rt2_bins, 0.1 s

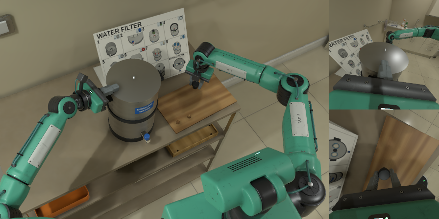R 728 -259 68, 1 -1 -100, -72 -69 0, 32. L 637 139 321, 32 -90 -29, -94 -33 0, 0. Base. Camera -99 349 1374, 48 -27 -84, -36 -93 10

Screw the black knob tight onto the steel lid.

0 126 138 144 128 128 140 254 128 128 128 128 128 128 255 128 128 128
